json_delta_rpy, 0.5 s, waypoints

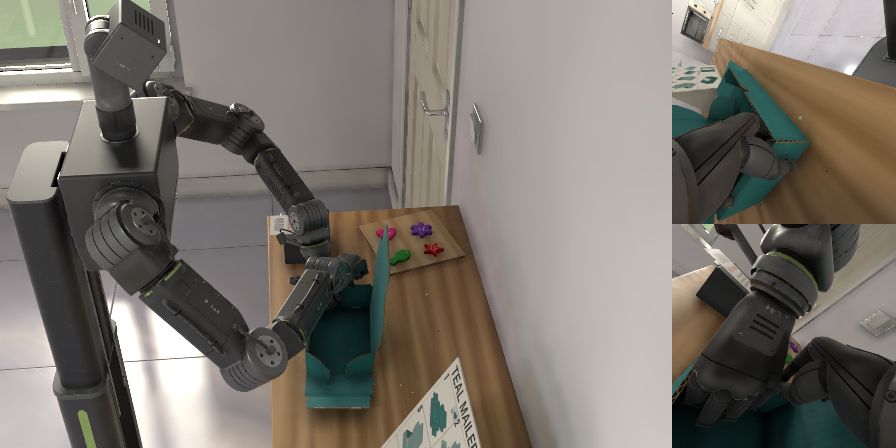R 465 100 74, 22 22 -95, 34 89 29, 0, tips 10 37 103, 14 44 106, 6 37 59, -8 34 52, -18 34 47. L 408 108 20, 28 17 -94, 9 97 21, 6, tips 13 -33 105, 17 -52 105, 4 -53 104, -10 -49 102, -23 -50 92. Base. Camera 363 -1424 1397, 4 80 -60, 100 -6 -2

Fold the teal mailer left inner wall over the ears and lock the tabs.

{"right": {"position": {"x": 1.5, "y": -1.3, "z": 11.3}, "rotation": {"roll": -1.3, "pitch": 0.6, "yaw": -0.2}, "thumb": {"thumb_x": 3.2, "thumb_y": 6.0, "thumb_z": -1.1}, "index": {"index_x": 1.4, "index_y": -11.5, "index_z": -3.7}, "middle": {"middle_x": 0.0, "middle_y": 0.0, "middle_z": -0.9}, "ring": {"ring_x": -0.2, "ring_y": -0.4, "ring_z": -1.5}, "little": {"little_x": 0.6, "little_y": 0.1, "little_z": -0.8}}, "left": {"position": {"x": 1.2, "y": -0.1, "z": -0.1}, "rotation": {"roll": 0.0, "pitch": 0.1, "yaw": 0.0}, "grip": 0.00, "thumb": {"thumb_x": 1.6, "thumb_y": -12.6, "thumb_z": -4.7}, "index": {"index_x": -0.8, "index_y": 7.8, "index_z": -3.0}, "middle": {"middle_x": 0.0, "middle_y": -0.1, "middle_z": 0.0}, "ring": {"ring_x": 0.4, "ring_y": 1.3, "ring_z": -0.2}, "little": {"little_x": -0.1, "little_y": 0.1, "little_z": 0.0}}, "base": {"forward": -0.1, "left": 0.0, "turn_left": 0.0}}
